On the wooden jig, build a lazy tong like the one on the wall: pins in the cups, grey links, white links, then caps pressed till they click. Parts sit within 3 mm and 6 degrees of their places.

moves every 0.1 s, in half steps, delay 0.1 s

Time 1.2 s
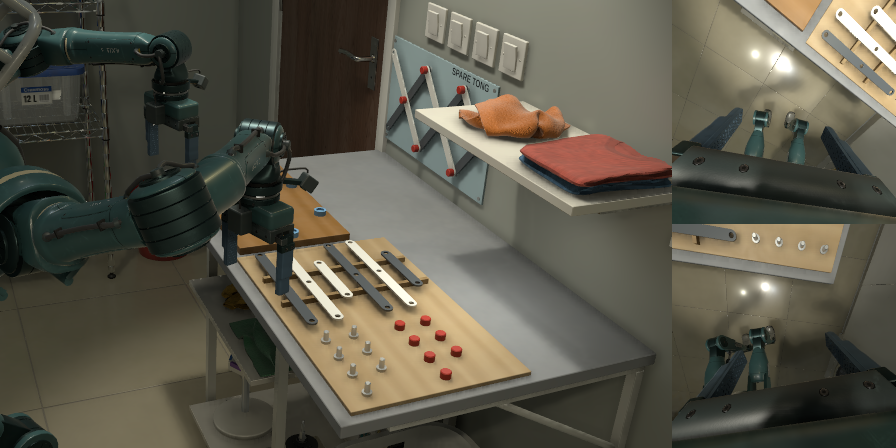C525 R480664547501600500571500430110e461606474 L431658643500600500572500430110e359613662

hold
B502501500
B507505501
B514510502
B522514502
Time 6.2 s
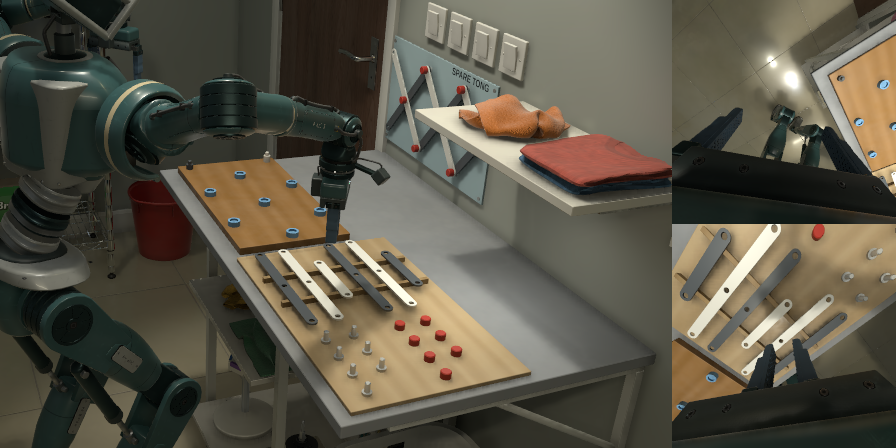C525 R510685627500600500486500401025e465606572 L373658775500600499594500466110e301626771

R502524457500534500500 L445500515500492500500
R500522457500534500500 L458500510500494502500
R502522457500534502500 L471500507501496502500
R503522455500536502500 L484500504502496500500
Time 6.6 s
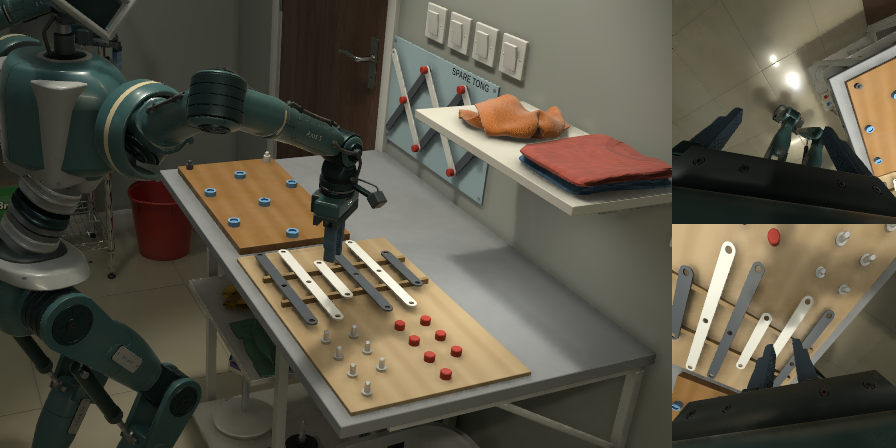C525 R511691617500600501461501408025e461603571 L360658778500600499596499473110e291630766

R500522457498536500500 L493498502500498500500
R498522456498534500500
R499522454500534500500
R500522457500534500500
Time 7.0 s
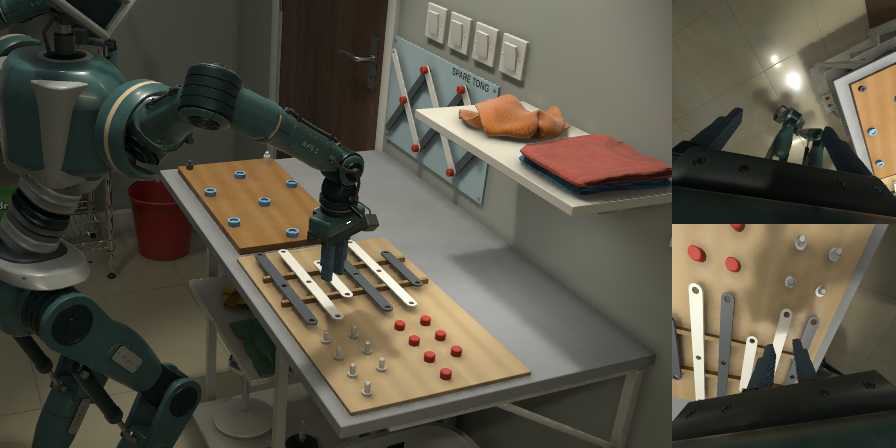C525 R511696607500600500437500422025e458602571 L358658779500600500597500474110e290631765

R500522459500534500500
R498522456500536500500
R498522456500534500500
R496522456500530500500
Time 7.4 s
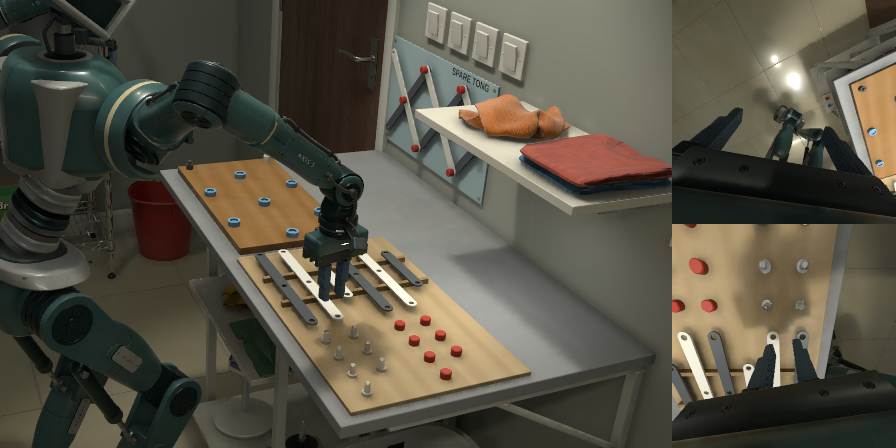C525 R511701597500600501419500442025e457601570 L358658779500600500597500474110e290631765

R496522456500526500500
R497520460500516500500
R499518469
R498510483
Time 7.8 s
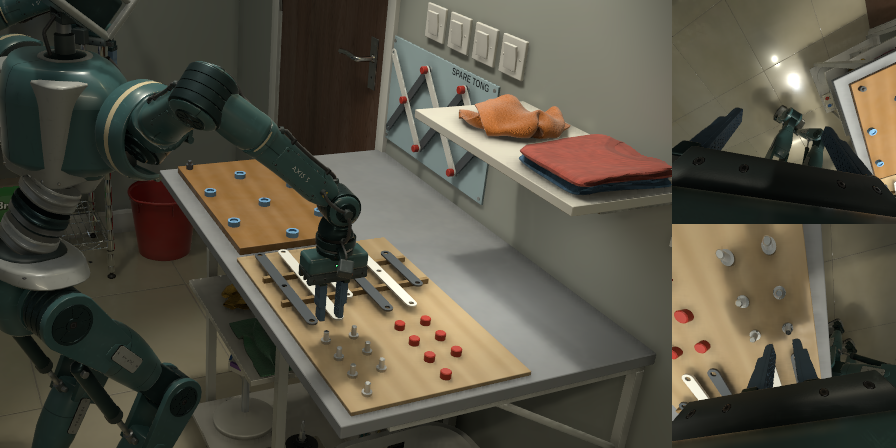C525 R511706588500600501409500458025e456602569 L358658778500600500597500474110e290631765

R499502494
hold
hold
hold
R498514500498498500500
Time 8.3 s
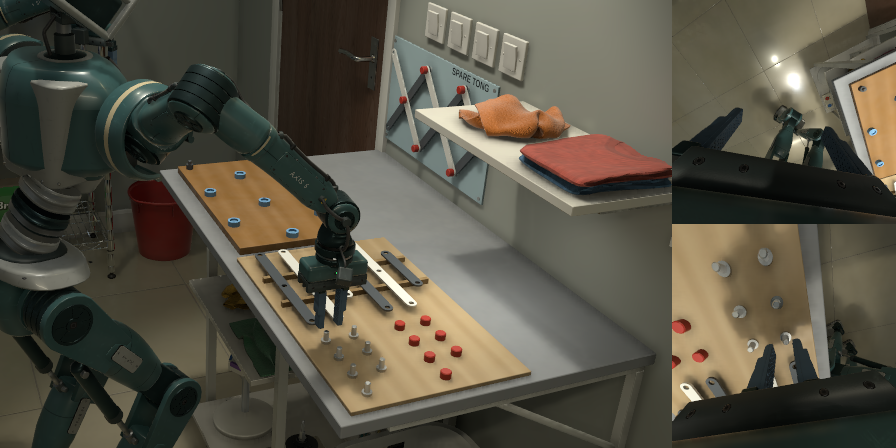C525 R510707585500600501409500458025e456602569 L358658778500600500597500474110e290631765

R495530497
R495532497498500500500
R500526500
R500514500
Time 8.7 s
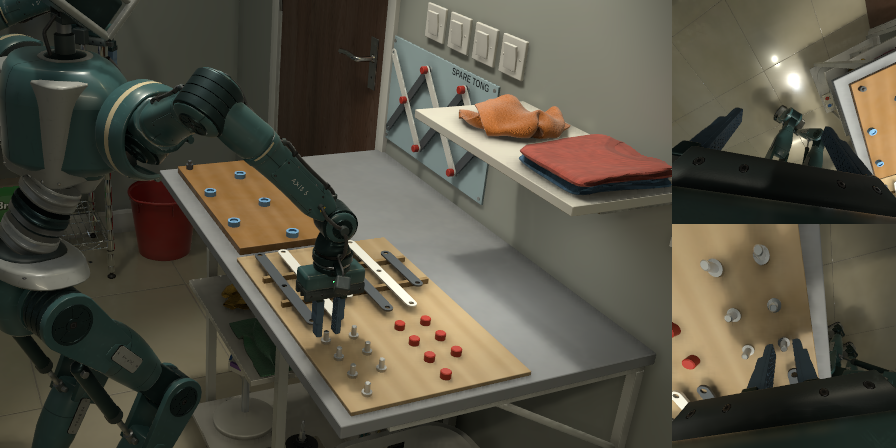C525 R510712585500600500409500458025e458604569 L358658778500600500597500474110e290631765

R500504500
hold
hold
R500500500500500500475
hold
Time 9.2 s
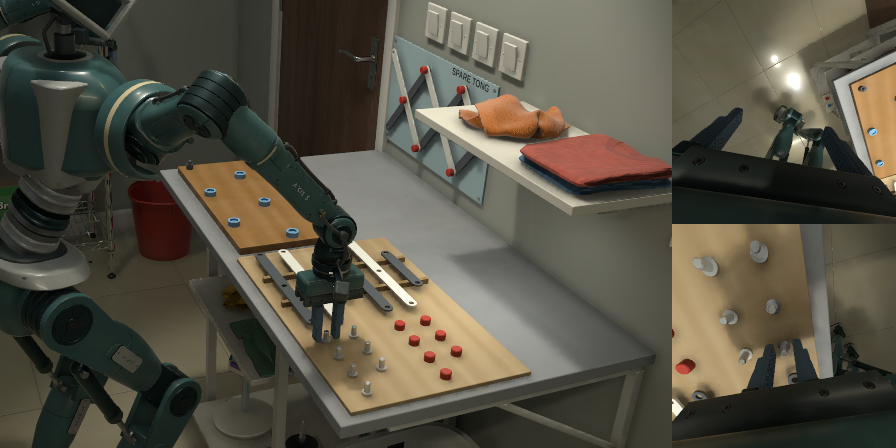C525 R510714585500600500409500458025e460605569 L358658778500600500597500474110e290631765

hold
hold
hold
hold
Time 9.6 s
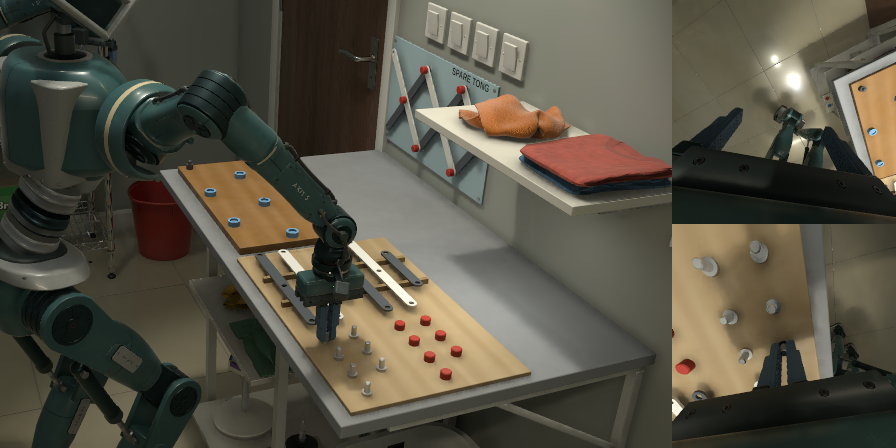C525 R510714585500600500409500458008e460605569 L358658778500600500597500474110e290631765

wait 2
R501472502
R502446509
R504436536
R509442566
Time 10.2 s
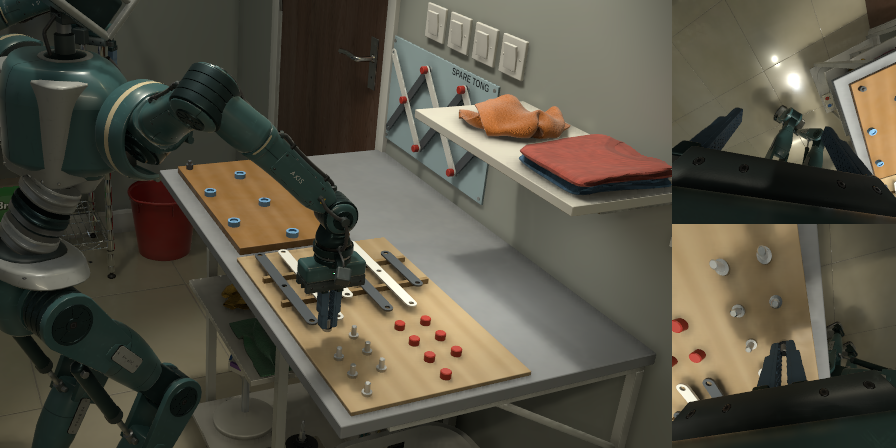C525 R510706587501600500409500458008e457602569 L358658778500600500597500474110e290631765

R512464587
R513486598
R510498603
R507500605
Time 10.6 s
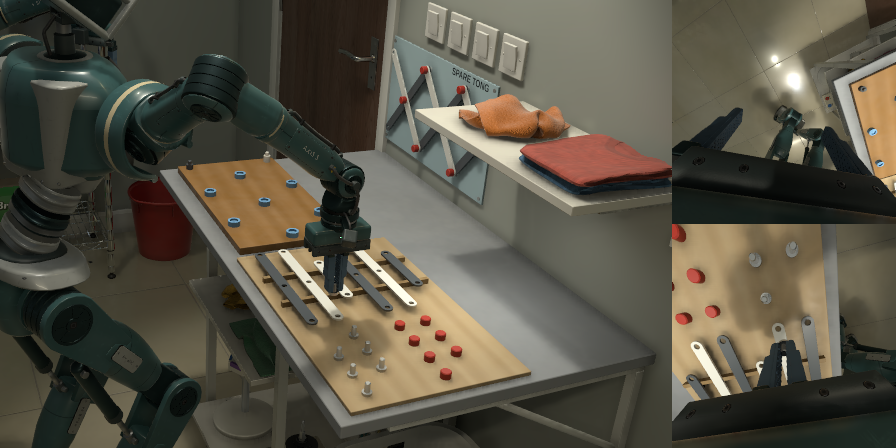C525 R512699607500600499409500458008e460599573 L358658778500600500597500474110e290631765

R503502604e550532514
R501502603
R497500604
R493500605
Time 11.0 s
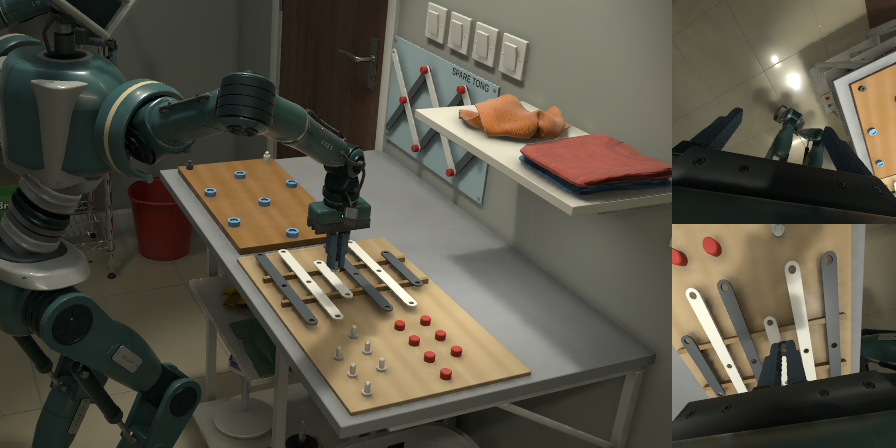C525 R513699630500600500409500458008e472606577 L358658778500600500597500474110e290631765

R489500602500498500500
R488500600
R489500580
R492500558502500499500e525670525
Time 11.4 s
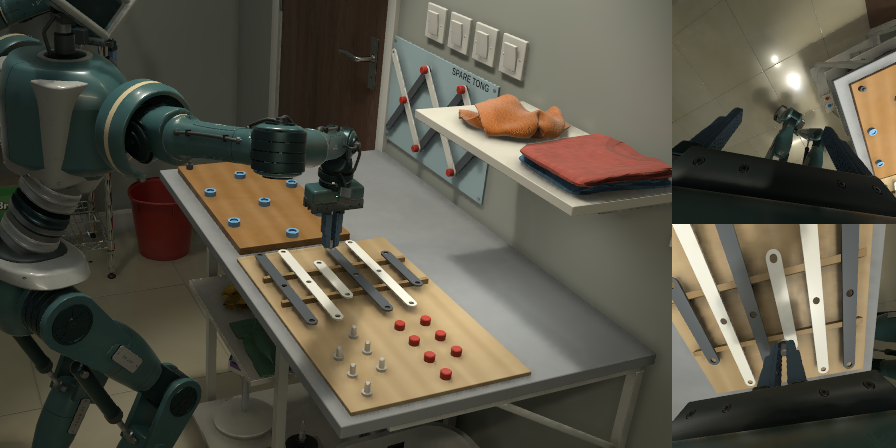C525 R510699652500600499410500457008e485626582 L358658779500600500597500474110e290631765

R492498551e515654539
R489498553
R483500568e521582573
R476500589e528560589
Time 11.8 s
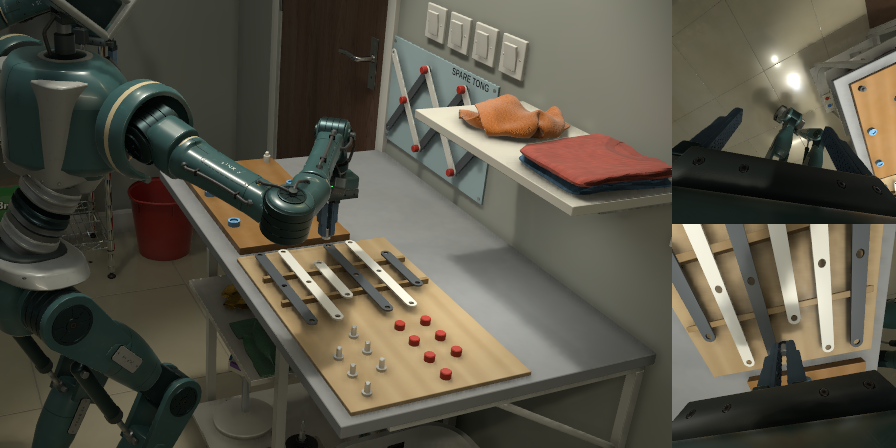C525 R508699664500600500409500458008e489657590 L358658778500600500597500474110e290631765

R469500600e530534596
R465500601e529512593
R462498598e525498591 L500502500
R460498597e519496591
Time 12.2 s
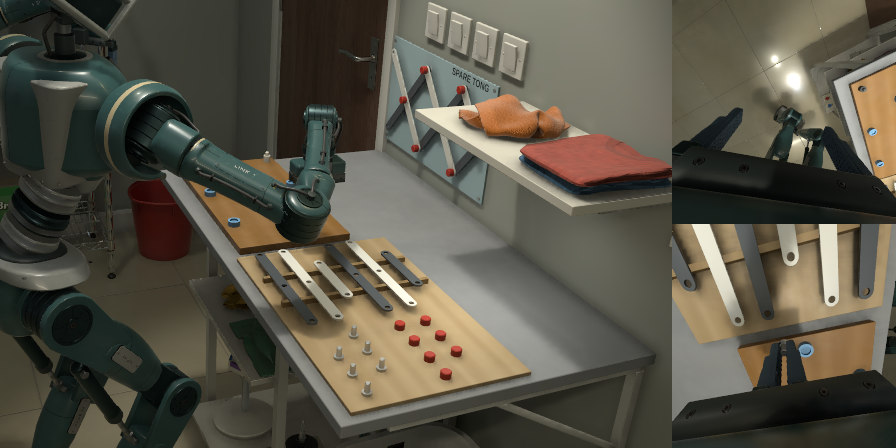C525 R500699685500600499409500458008e495666611 L358658778500600500597500474110e290631765

R456500594e511498591
R454500594e501506595
R452500593e493512597
R449500592e484512597
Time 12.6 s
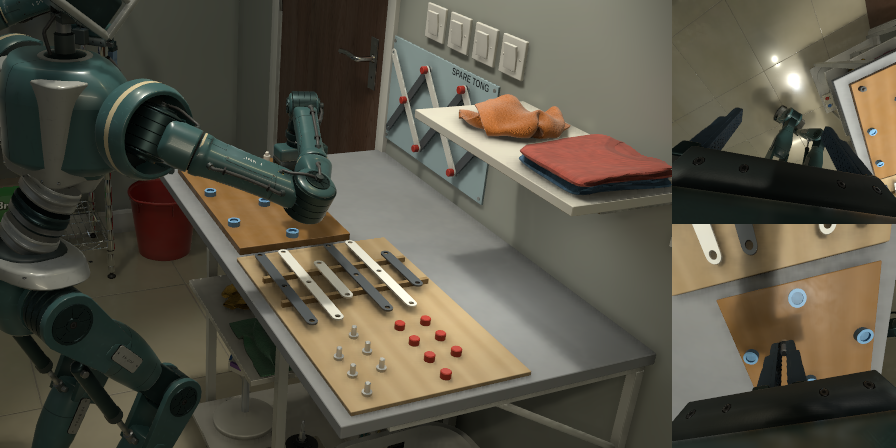C525 R490699707500600500409500458008e497666632 L358658778500600500597500474110e290631765

R449500590e479506594
R447500590
R448500588502502499500
R448500588
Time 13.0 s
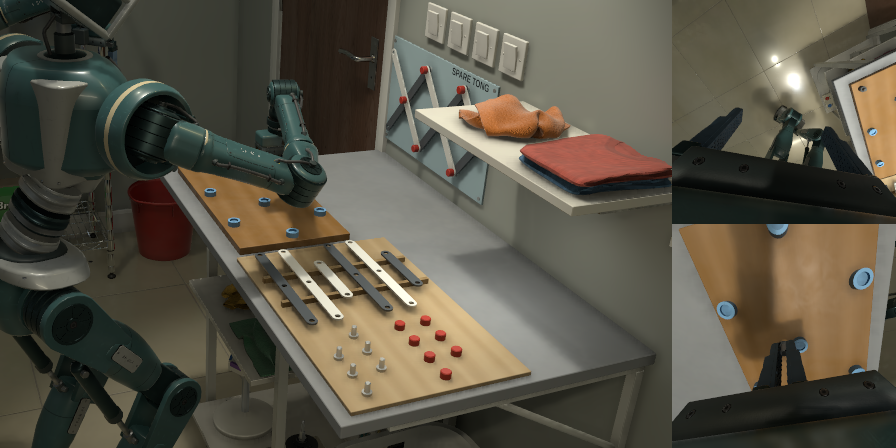C525 R478699727500600500409500458008e493668654 L358658779500600500597500474110e290631765

R447500590
R449498590
R449498590
R447500590e444472579
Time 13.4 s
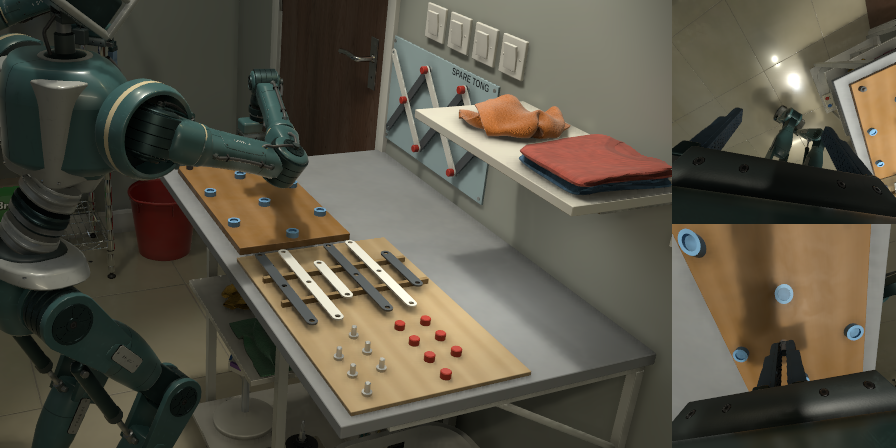C525 R466699747501600500409501458008e483666674 L358658779500600500597500474110e290631765

R449504589e438468575
R452508585e431470570
R464514561
R479522536
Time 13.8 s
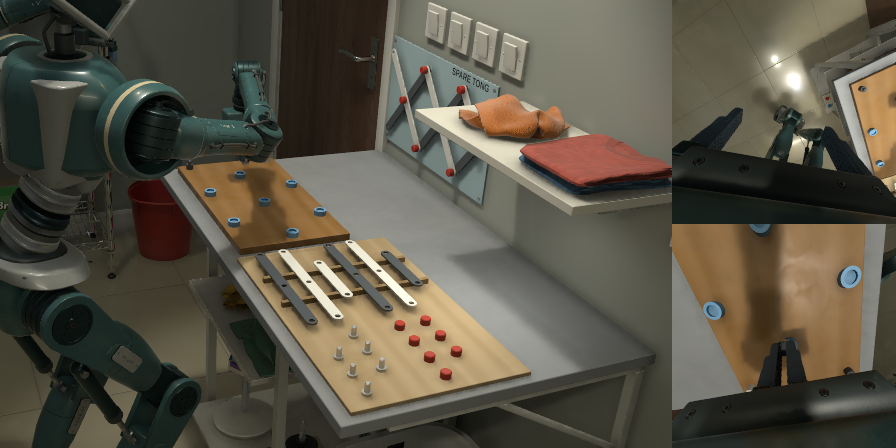C525 R455701765501600500409501458008e468659691 L358658779500600500597500474110e290631765

R494518515
hold
hold
hold
hold
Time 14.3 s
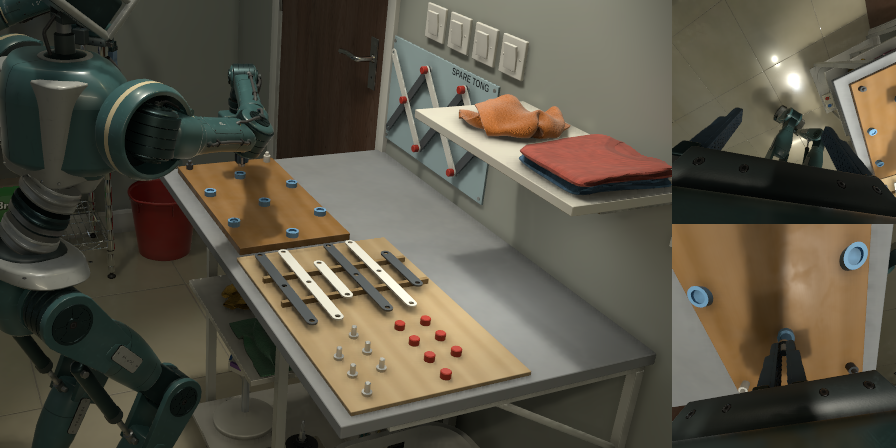C525 R454703768501600500409501458008e463659694 L358658779500600500597500474110e290631765

R498514500
R494528499500500502500
R496532499
R498526500
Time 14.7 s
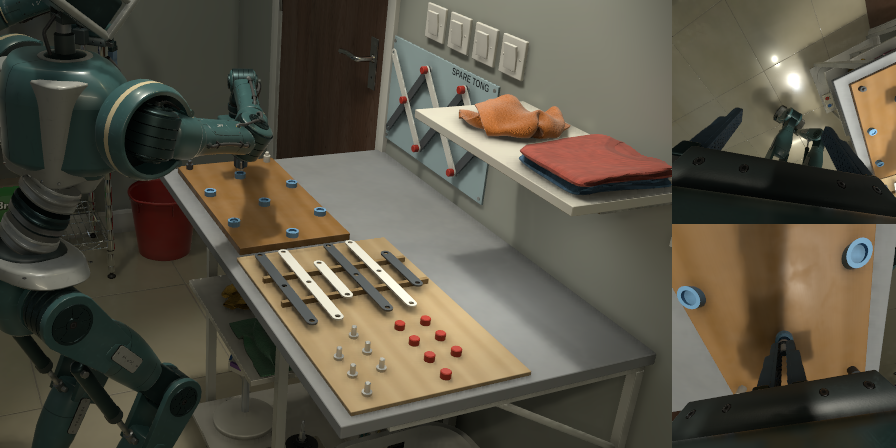C525 R453707768500600500409500458008e463661694 L358658779500600500597500474110e290631765

R500514500
hold
hold
R500502500500500500511
hold
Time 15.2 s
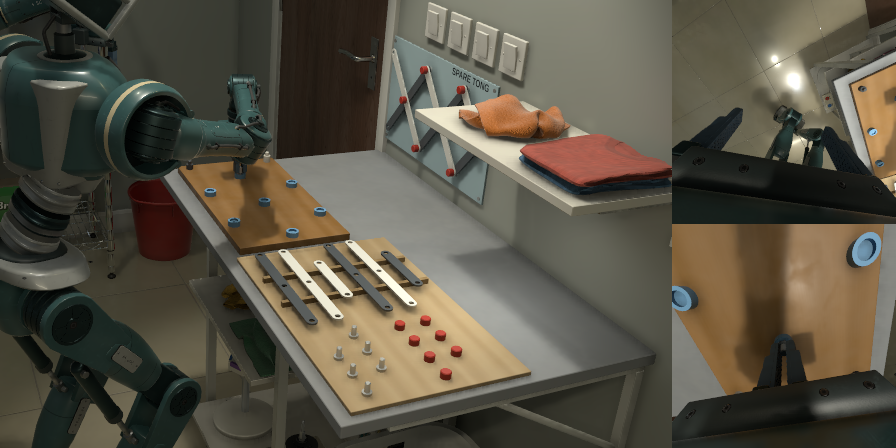C525 R453710768500600500409500458008e462662694 L358658778500600500597500474110e290631765

hold
hold
hold
hold
R503474495500500500505
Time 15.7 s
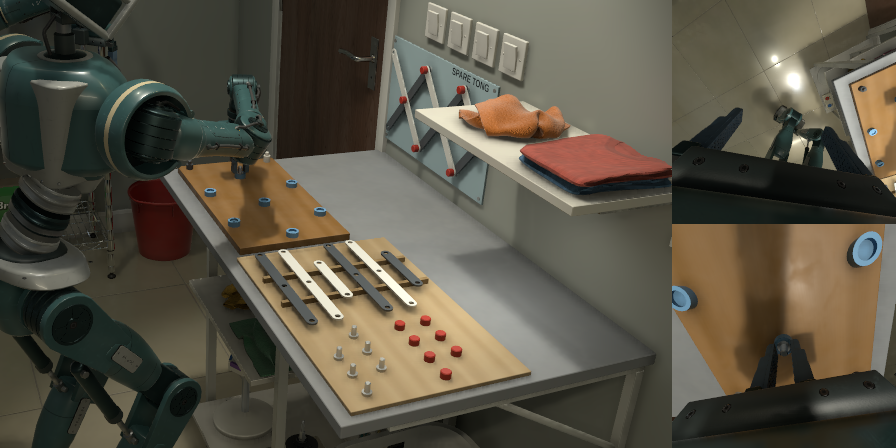C525 R453710768500600500409500458019e462662694 L358658779500600500597500474110e290631765

R510450484
R526454453
R542474422e573518438
R549490409e574524424
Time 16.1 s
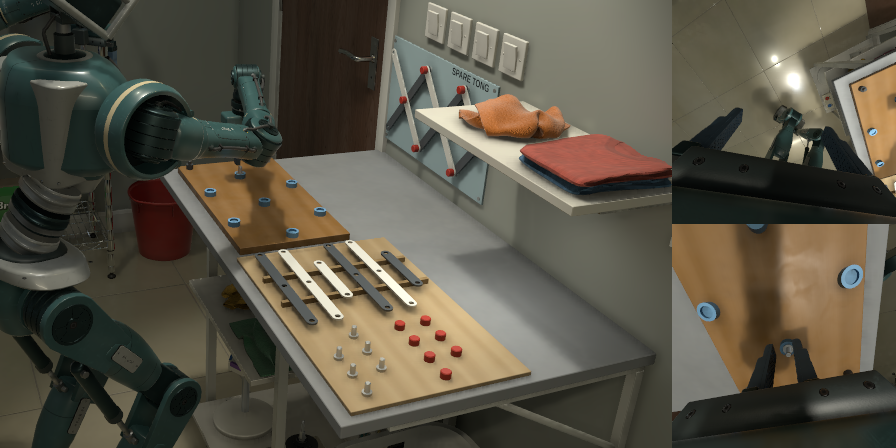C525 R457702761500600501409501458024e468662690 L358658779500600500597500474110e290631765

R550498405e565526421
R548500405e558522415
R549502403e552516414
R549502403
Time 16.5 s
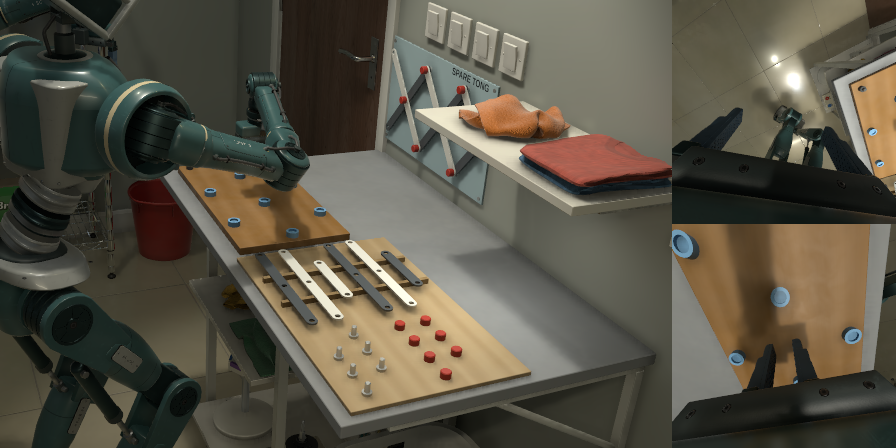C525 R468701740500600501409501458024e484667672 L358658779500600500597500474110e290631765

R549502403
R549502403
R549502403
R548500405
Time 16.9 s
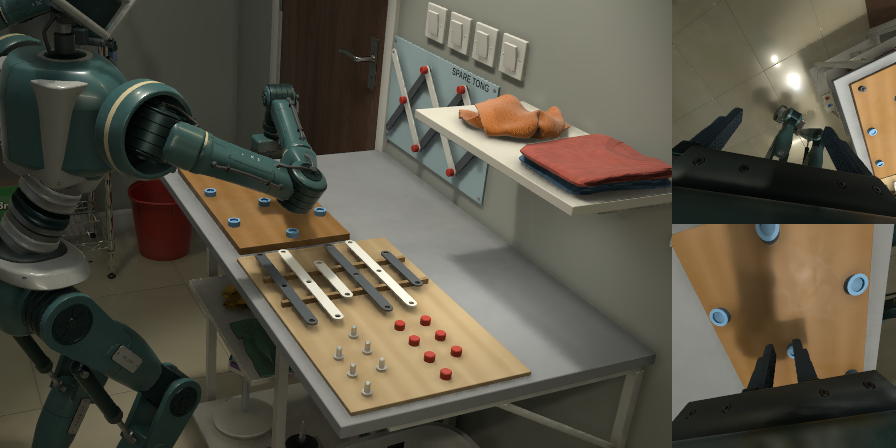C525 R479701719500600501409501458024e493670651 L358658779500600500597500474110e290631765

R546500404
R546502404e513478396
R544500406
R544500404
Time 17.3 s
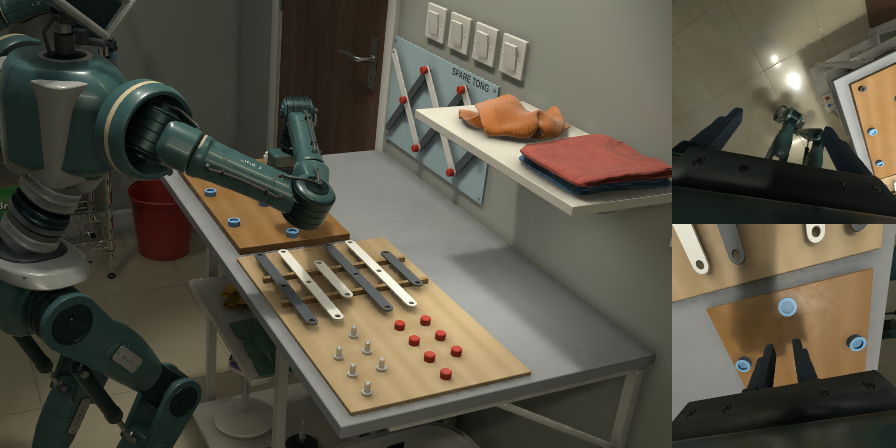C525 R490701697500600501409501458024e497667628 L358658779500600500597500474110e290631765

R544500404
R542500405498500500500
R540500403
R540500403
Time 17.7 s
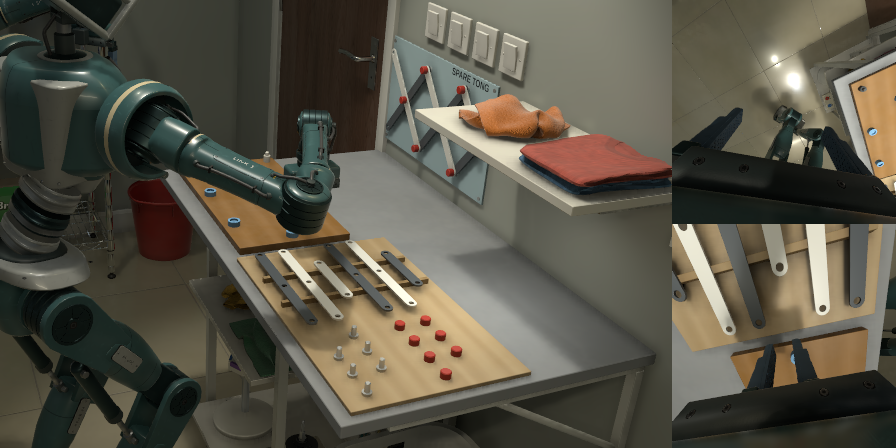C525 R500701676501600500409501458024e495659604 L358658779500600500597500474110e290631765

R540500403
R539500400
R535500399
R533500399
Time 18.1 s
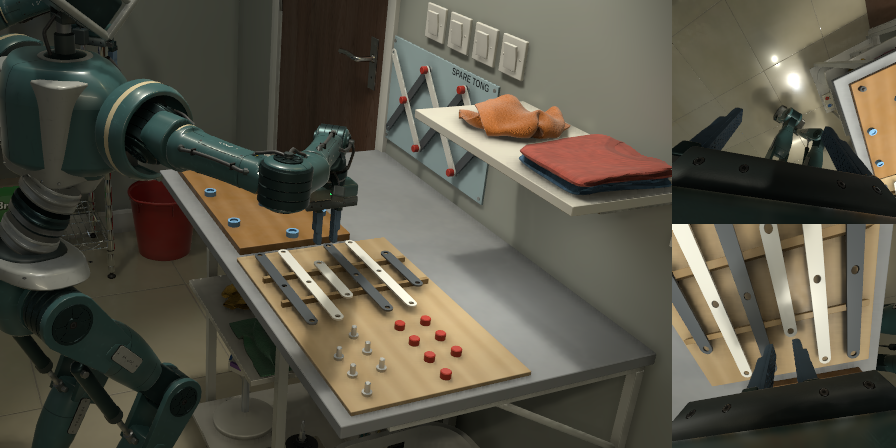C525 R509701654501600500409501458024e488640584 L358658779500600500597500474110e290631765

R531500398e448422459
R527500398
R523500397
R519500396
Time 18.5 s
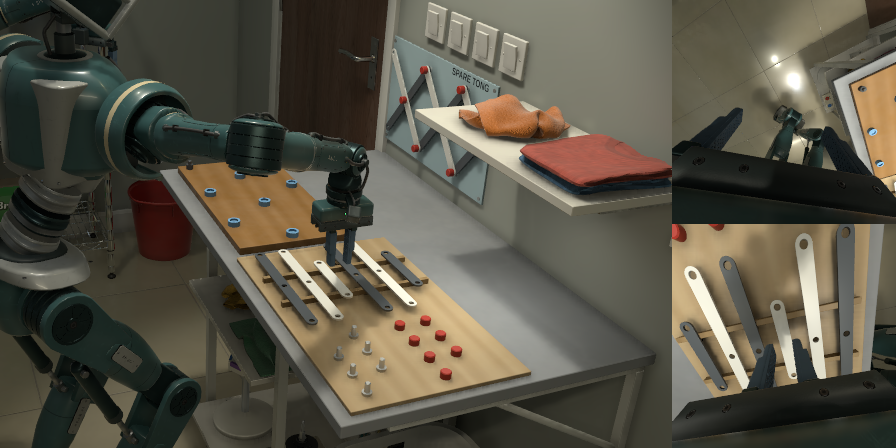C525 R515701631501600500409501458024e476622574 L358658778500600500597500474110e290631765

R517498395
R517500397
R517502397
R517508399
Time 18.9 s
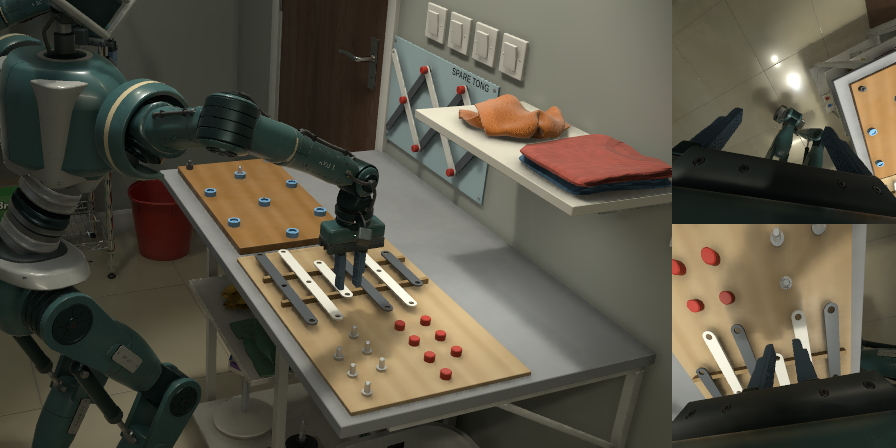C525 R520701608501600500409501458024e466612569 L358658779500600500597500474110e290631765

R514514409
R511524439
R505530472
R502520492
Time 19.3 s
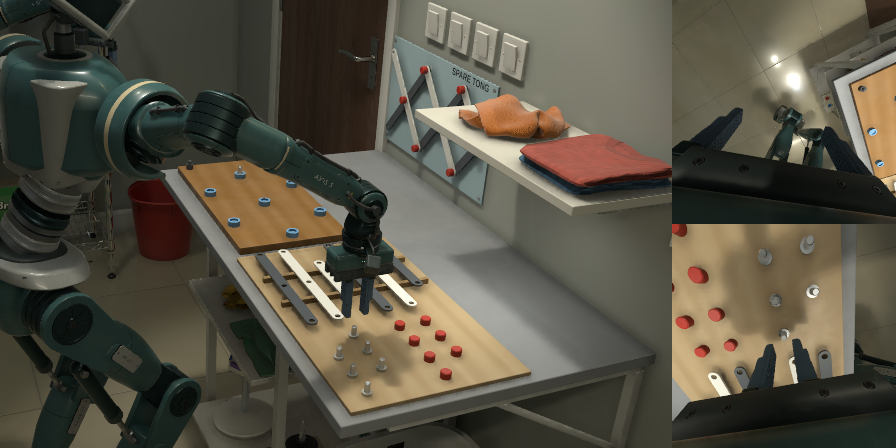C525 R522705591501600500409501458024e462611567 L358658778500600500597500474110e290631765

hold
hold
R500500502
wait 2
R500516502
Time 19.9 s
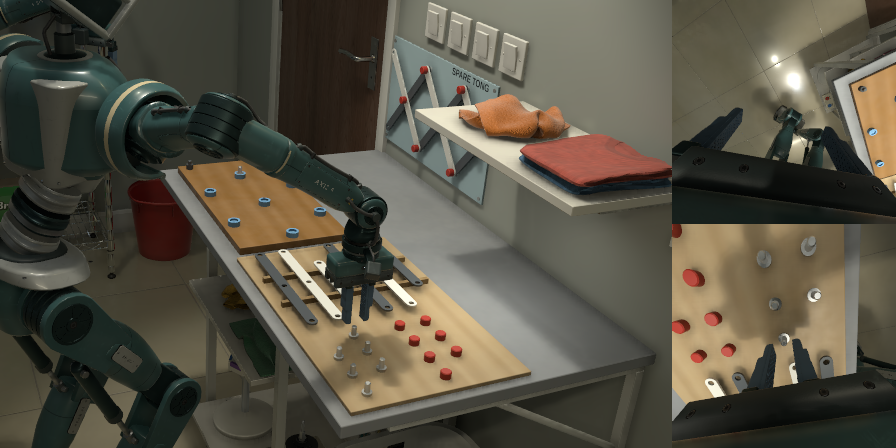C525 R522707591501600500409500458024e462612567 L358658779500600500597500474110e290631765

R500530502
R500532500
R500526498
R500514500
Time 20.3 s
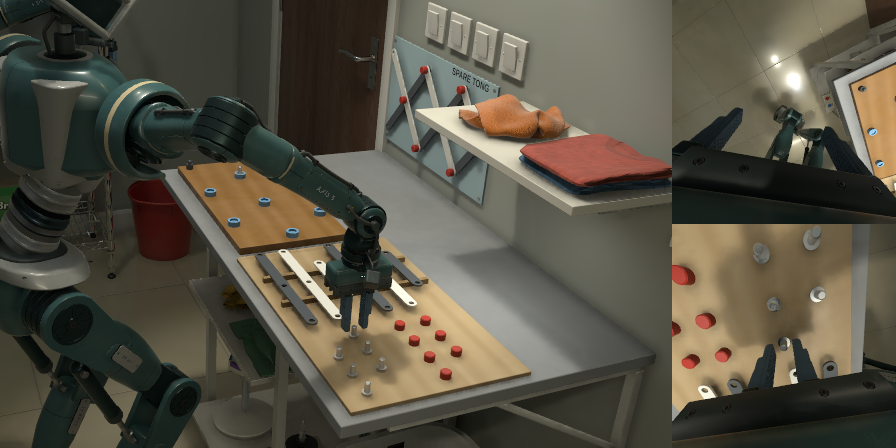C525 R522712591501600500409500458024e465614568 L358658779500600500597500474110e290631765

R500504500
hold
hold
R500500500500500500476
hold
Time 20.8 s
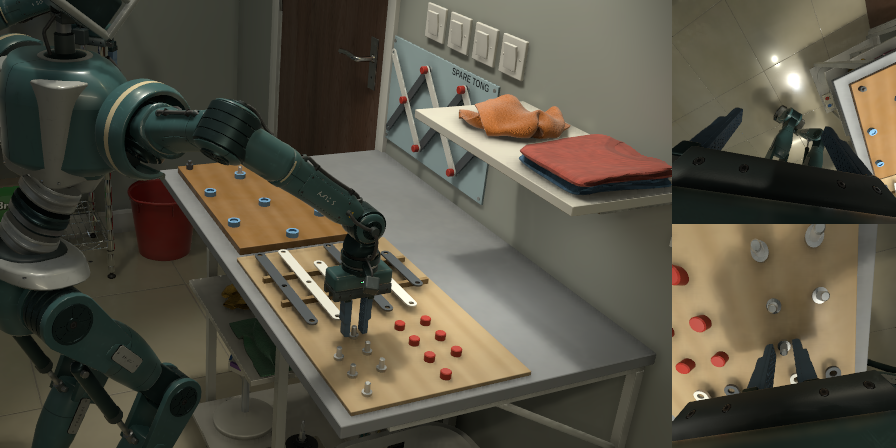C525 R522714591501600500409500458024e465614568 L358658779500600500597500474110e290631765

hold
hold
hold
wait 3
R500472502
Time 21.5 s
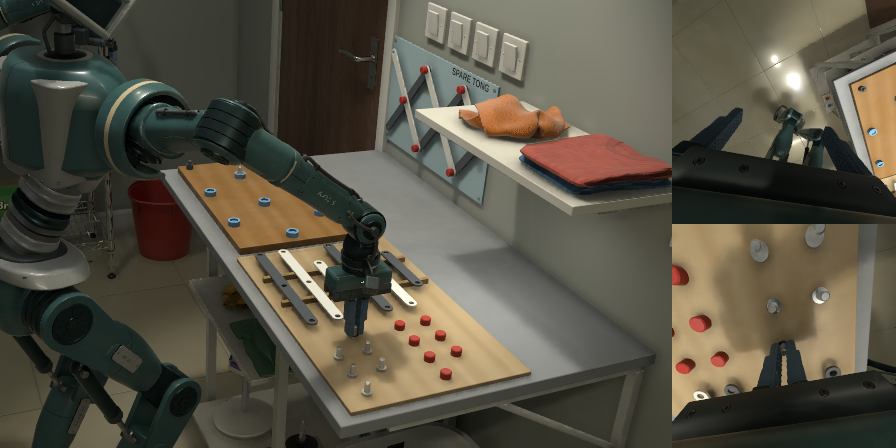C525 R522714591501600500409500458008e465614568 L358658779500600500597500474110e290631765

R498446508
R491438535
R486444565
R483464586500500502500e509500506
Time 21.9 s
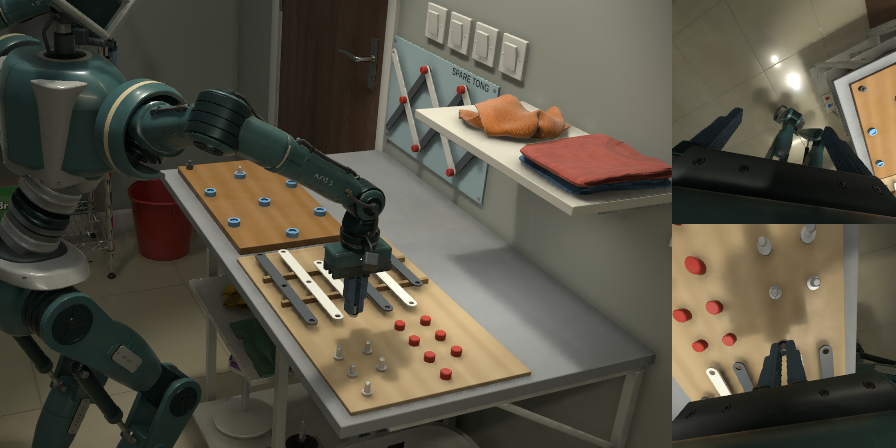C525 R521703596501600500409501458008e462611568 L358658778500600500597500474110e290631765

R481486596
R480498600
R477500601
R477502603
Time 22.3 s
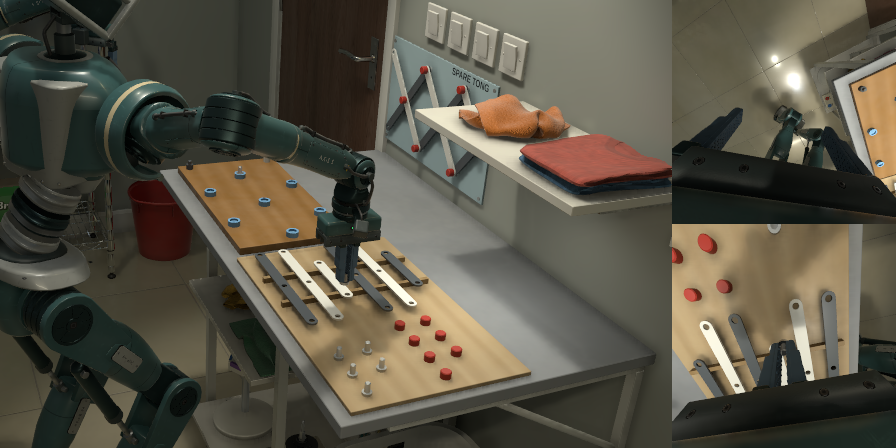C525 R517700618500600499409500458008e466612570 L358658778500600500597500474110e290631765

R480502600
R479500602
R479500602
R480500600
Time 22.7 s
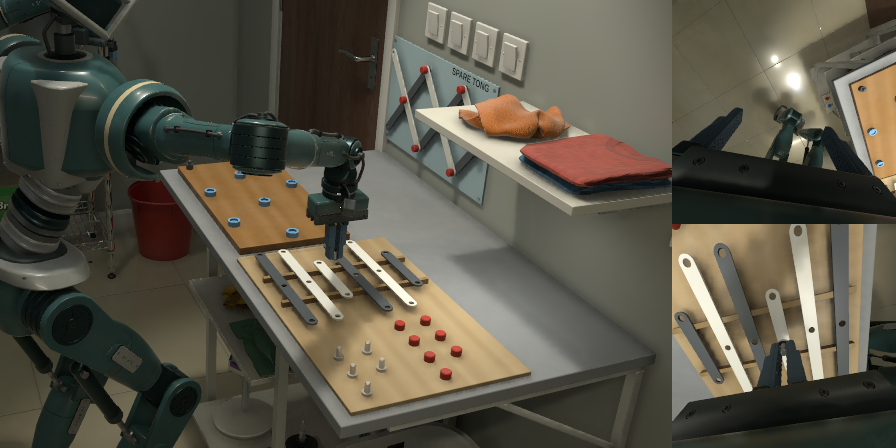C525 R512700640500600500409500458008e477622575 L358658779500600500597500474110e290631765

R480500600
R480500600
R481500602e547606586
R479500604
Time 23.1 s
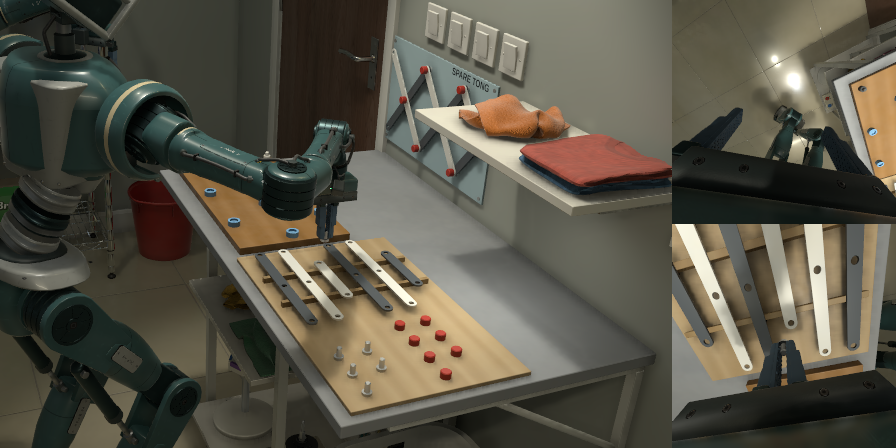C525 R507700663500600500409500458008e489645587 L358658778500600500597500474110e290631765

R479500604
R479502604
R479502602
R480500600
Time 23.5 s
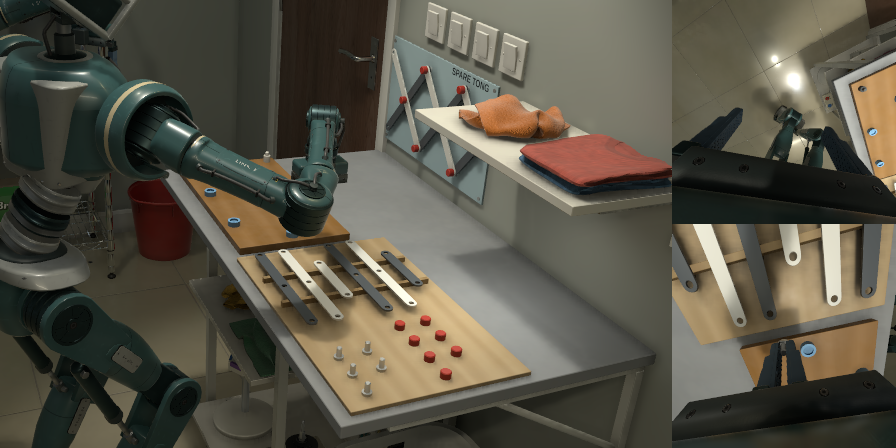C525 R502700686500600500409500459008e496662610 L358658779500600500597500474110e290631765

R477500601e506514602
R478500600e505494596
R479500602e497494596
R482500600
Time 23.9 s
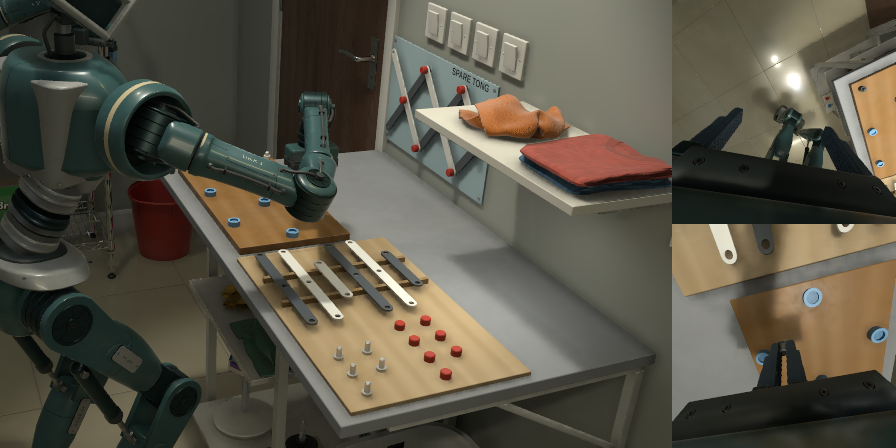C525 R497700708500600499409500458008e498666633 L358658778500600500597500474110e290631765

R479500602
R480500600
R479500602
R479500602
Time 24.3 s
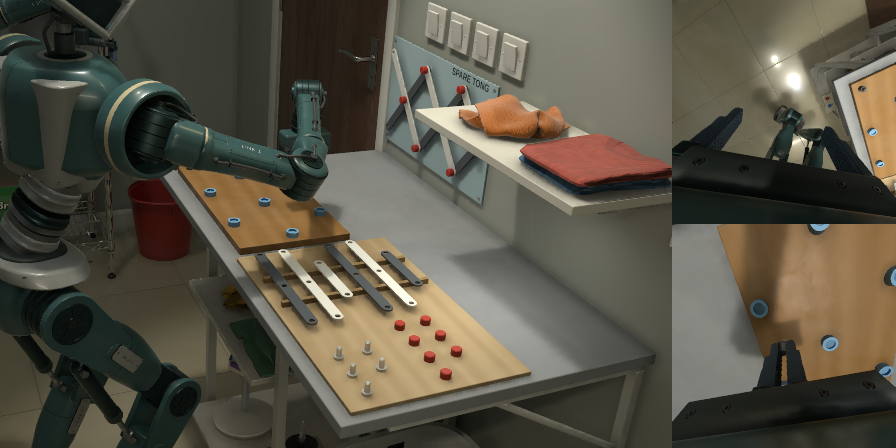C525 R492700731500600499409499458008e493665656 L358658779500600500597500474110e290631765

R479500602
R480504598
R482510588
R489520561
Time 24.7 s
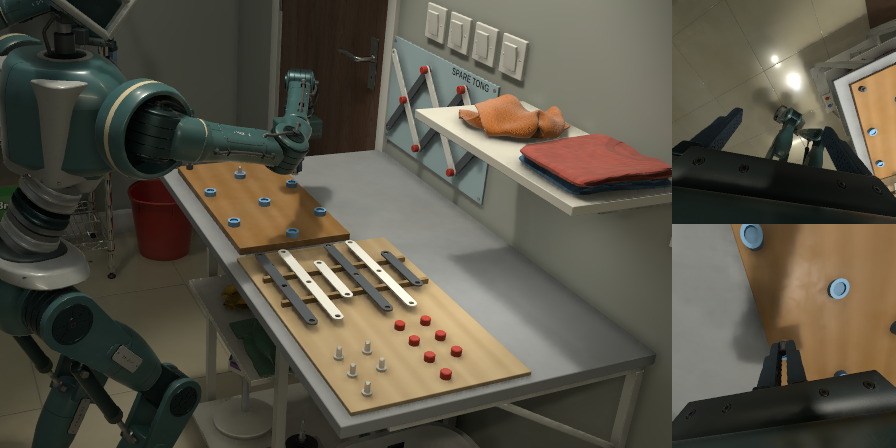C525 R487700753500600499409499458008e483660677 L358658779500600500597500474110e290631765

R496526532
R501518513
R499506504502500500500
hold
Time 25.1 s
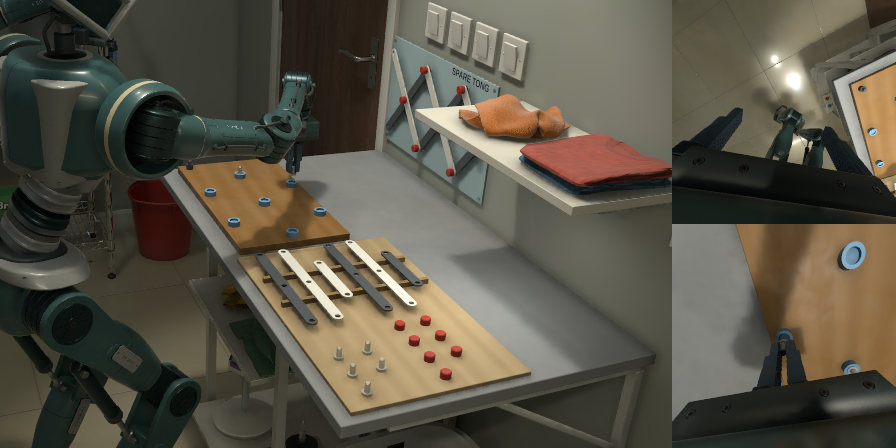C525 R486704759500600500409500458008e476658685 L358658779500600500597500474110e290631765

hold
hold
R500514498
R500528500
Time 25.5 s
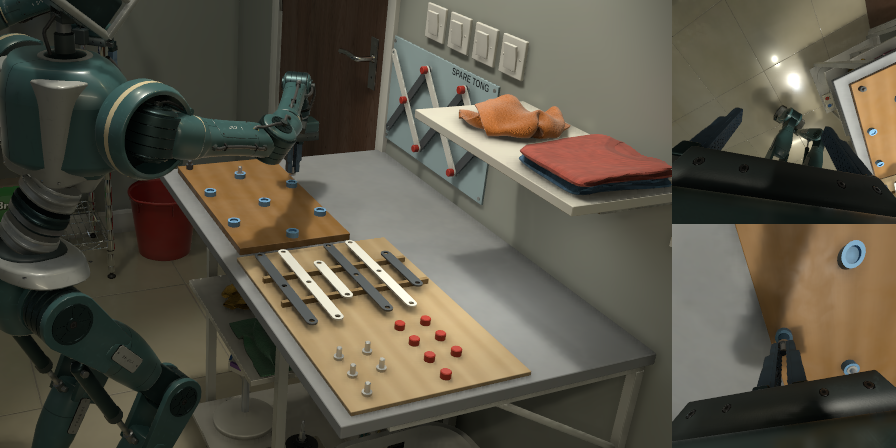C525 R486704759500600500409500458008e476658685 L358658779500600500597500474110e290631765

R500530500
R500522500
R500514500
hold
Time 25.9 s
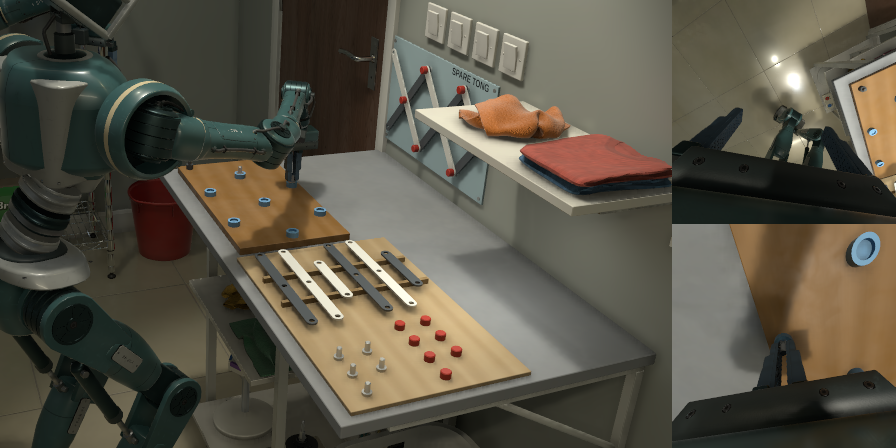C525 R486710759500600500409500458009e475660685 L358658778500600500597500474110e290631765

hold
R500502500500500500511
hold
hold
hold
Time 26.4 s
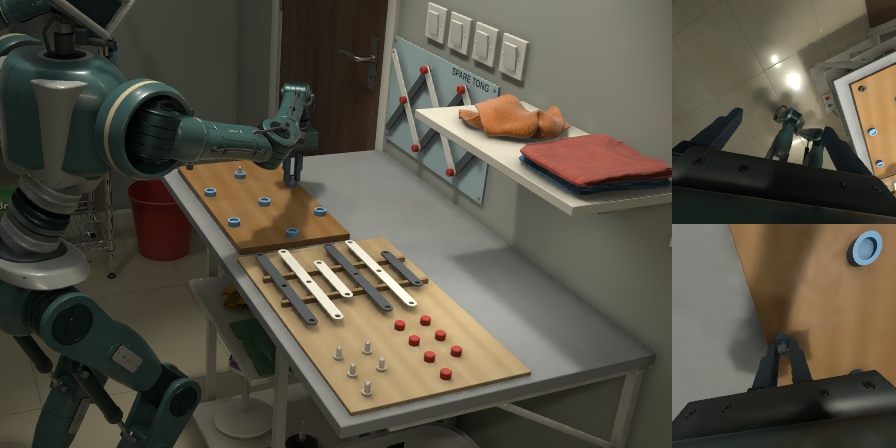C525 R486710759500600500409500458019e475661685 L358658779500600500597500474110e290631765

hold
hold
R501474494500500500505e514486493
R504450483
R510456449
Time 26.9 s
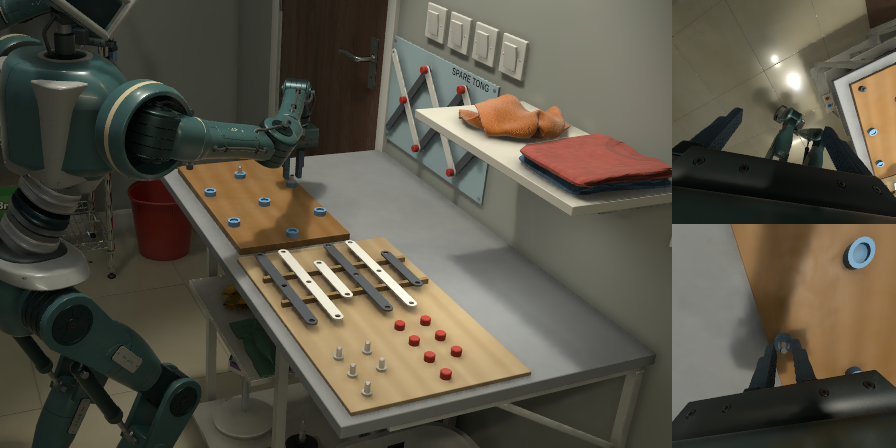C525 R486706758500600500409500458024e476660684 L358658779500600500597500474110e290631765

R517474416
R523490399
R524498395
R521502396
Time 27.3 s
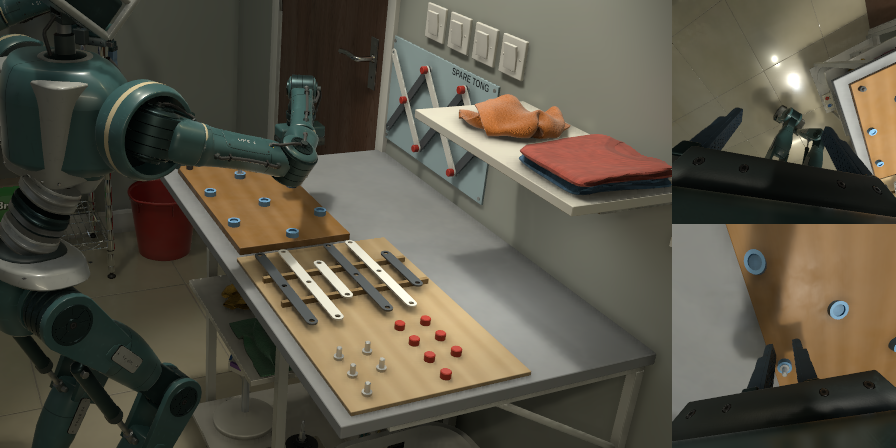C525 R490701740500600501409501458024e487663669 L358658778500600500597500474110e290631765

R522502394e537508400
R522502394e530506396
R522502394e521504398
R522502394
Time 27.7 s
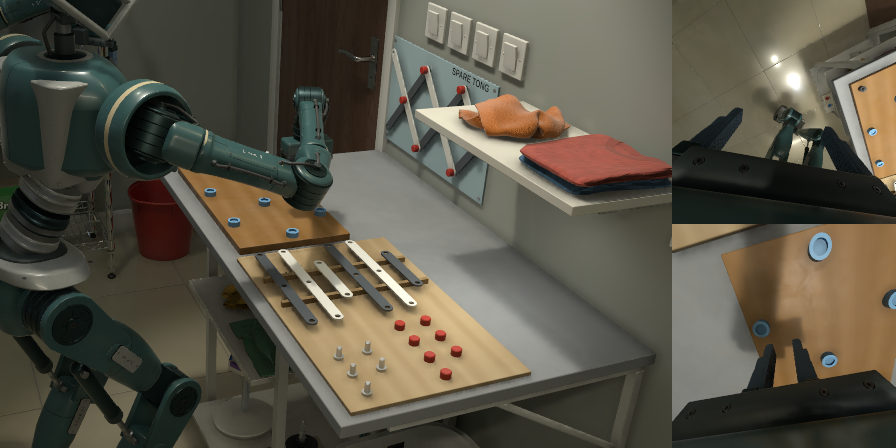C525 R495701717500600501409501458024e496666647 L358658778500600500597500474110e290631765

R521500396
R522502394
R519502396
R519500398
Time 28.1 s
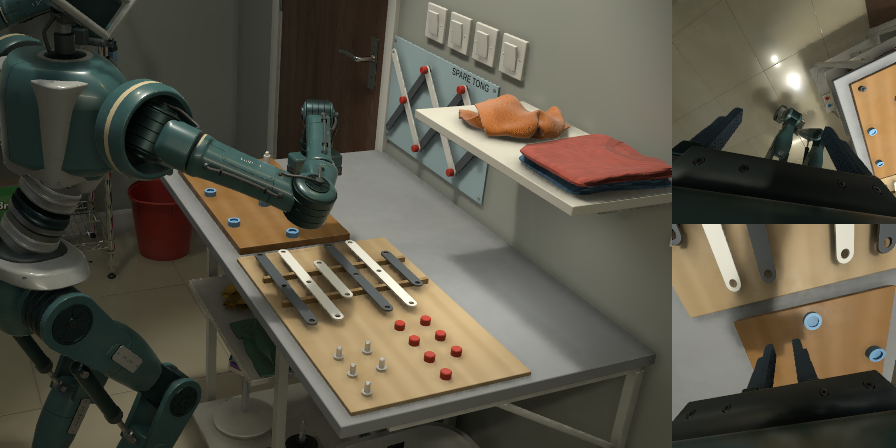C525 R500701694500600501409501458024e498664623 L358658778500600500597500474110e290631765

R519500398
R519500398
R519500396
R519500398
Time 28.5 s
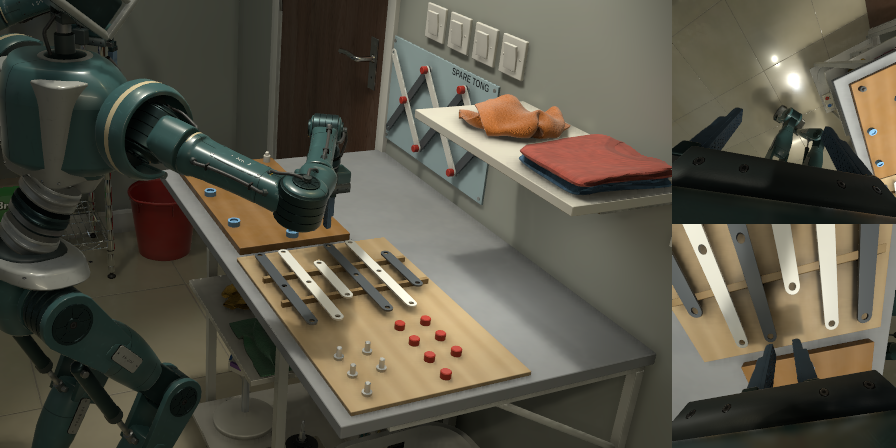C525 R505701671500600501409501458024e494655599 L358658779500600500597500474110e290631765

R517500397
R517500399
R517500395e442402443
R517498395e439414454
